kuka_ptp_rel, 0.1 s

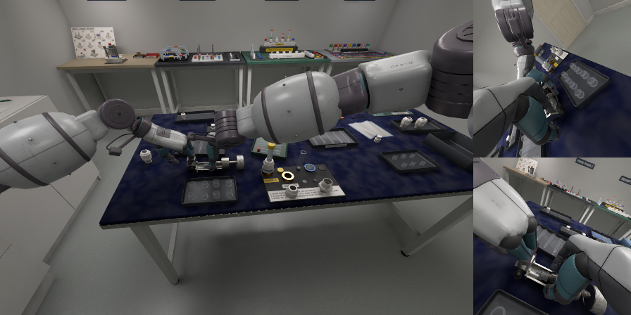R joints 137 23 -119 103 55 -48 98, 785 82 35, -2 20 -98, 100 10 0, 21, tips 21 29 153, 22 87 155, 9 55 93. L joints 97 54 -62 100 99 -58 -56, 767 185 61, 27 -8 -96, -5 99 -10, 17, tips 21 -31 154, 22 -84 155, 8 -54 93. Torso joints 307. Base. Head -1 40. Camera 255 -2 506, 76 -2 -65, -2 -100 0

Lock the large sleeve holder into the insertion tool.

R: PTP_REL {A1 0.02, A2 0.05, A3 -0.01, A4 0.04, A5 -0.04, A6 -0.49, A7 0.26}
R: GRIP(21.3)
L: GRIP(15.7)
